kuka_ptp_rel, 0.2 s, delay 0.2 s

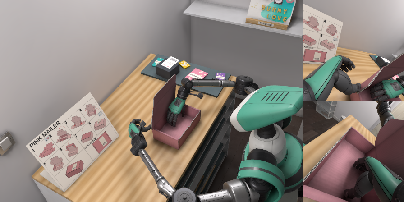R joints 69 57 -50 97 98 -74 -42, 536 -200 877, 2 0 -100, 29 96 1, 78, tips 16 0 124, 21 93 126, 4 92 125, -13 94 121, -27 93 108. L joints 104 40 -90 80 133 -31 26, 648 3 1018, -18 -87 -47, -98 21 -1, 51, tips 15 -15 124, 21 -81 126, 4 -81 125, -12 -82 122, -28 -84 110. Torso joints 173. Base. Camera 130 928 2173, 33 -65 -69, -92 -37 -8

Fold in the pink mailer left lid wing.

R: PTP_REL {A1 -0.14, A2 0.02, A3 -0.05, A4 -0.02, A5 -0.01, A6 0.12, A7 -0.09}
R: GRIP(76.2)
L: PTP_REL {A1 1.91, A2 -0.61, A3 -2.34, A4 2.74, A5 -2.32, A6 2.80, A7 4.28}
L: GRIP(56.3)
L: SET_thumb({thumb_x 0.1, thumb_y 2.2, thumb_z -0.2})
SET_torso({t1 0.9})
